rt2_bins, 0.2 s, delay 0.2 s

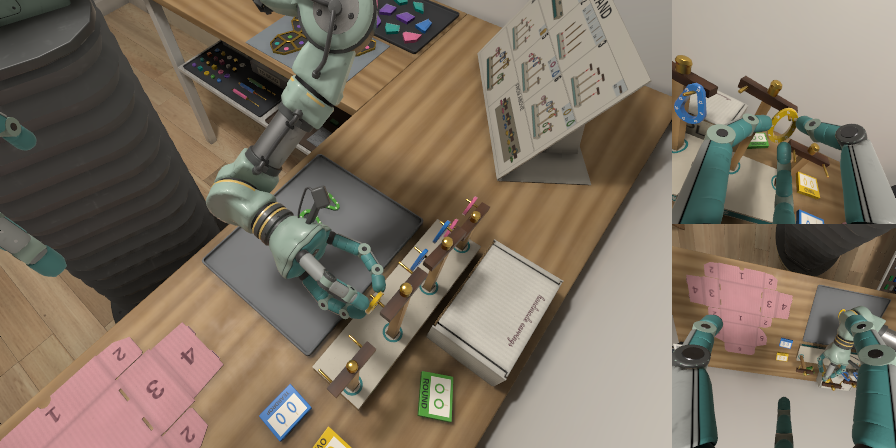R 452 23 436, 0 0 -100, 0 100 0, 142, tips 0 -82 147, 71 41 147, -71 41 147. L 589 301 187, 94 34 -10, 25 -44 86, 32, tips 0 24 146, 22 -12 147, -20 -11 147. Base. Camera 742 191 690, -46 23 -86, 50 87 -3

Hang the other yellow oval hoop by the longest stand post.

0 128 128 128 128 128 128 0 128 128 128 128 128 128 128 128 128 116 123 129 124 140 128 186 128 128 128 128 128 128 128 128 128 128 128 128
